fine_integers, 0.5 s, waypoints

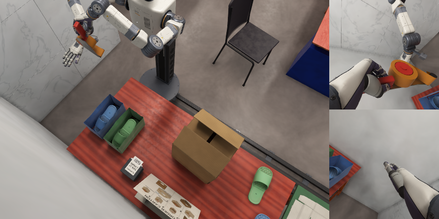R 577 -224 405, 31 1 -95, 95 1 31, 29, tips 56 104 74, 27 143 97, 5 153 102, -18 145 97, -40 123 85. L 529 -83 719, 49 3 -87, -7 100 0, 16, tips 15 -30 124, 20 -61 126, 4 -60 125, -12 -59 122, -28 -58 109. Base. Camera 1000 797 1718, -32 -23 -92, -58 82 -1
57651,-22412,40505,20431,20682,3279,2945,5596,10388,7436,2656,14339,9663,473,15327,10187,-1751,14483,9738,-3984,12262,8483,52922,-8308,71869,-920,26315,180,1581,1513,-2990,12410,2022,-6117,12578,387,-6027,12469,-1237,-5916,12171,-2755,-5830,10876,0,0,0

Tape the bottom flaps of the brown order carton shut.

57579,-22405,40563,20425,20683,3299,2964,5598,10407,7449,2663,14354,9619,481,15330,10181,-1798,14447,9694,-3956,12350,8427,51004,-16842,79241,2663,24754,1593,105,1562,-6279,11013,2019,-3910,11623,490,-5247,12137,-1238,-5614,12011,-2640,-5726,10850,0,1,0
